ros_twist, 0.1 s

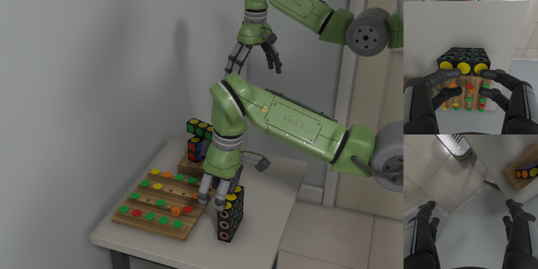R 460 -260 966, 0 0 -100, 65 76 0, 126, tips 18 -74 147, 18 74 147, -18 74 147, -18 -74 147. L 414 183 870, 13 -5 -99, 4 100 -4, 29, tips 18 22 130, 18 -23 131, -18 -22 130, -18 22 130. Base. Camera 156 949 1518, 31 -80 -52, -94 -35 -2

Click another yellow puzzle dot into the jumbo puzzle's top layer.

right_twist: {linear: {x: 0.003, y: 0.001, z: -0.001}, angular: {x: 0.00, y: 0.00, z: 0.00}}
right_gripper: {position: 0.126}
right_thumb: {thumb_x: 0.000, thumb_y: 0.000, thumb_z: 0.000}
right_index: {index_x: 0.000, index_y: 0.000, index_z: 0.000}
right_middle: {middle_x: 0.000, middle_y: 0.000, middle_z: 0.000}
right_ring: {ring_x: 0.000, ring_y: 0.000, ring_z: 0.000}
left_twist: {linear: {x: 0.001, y: 0.001, z: 0.046}, angular: {x: 0.00, y: 0.00, z: 0.00}}
left_gripper: {position: 0.031}
left_thumb: {thumb_x: 0.000, thumb_y: 0.006, thumb_z: 0.010}
left_index: {index_x: 0.000, index_y: 0.000, index_z: 0.000}
left_middle: {middle_x: 0.000, middle_y: 0.000, middle_z: 0.000}
left_ring: {ring_x: 0.000, ring_y: 0.000, ring_z: 0.000}
cmd_vel: {linear: {x: 0.000, y: 0.000}, angular: {z: 0.00}}
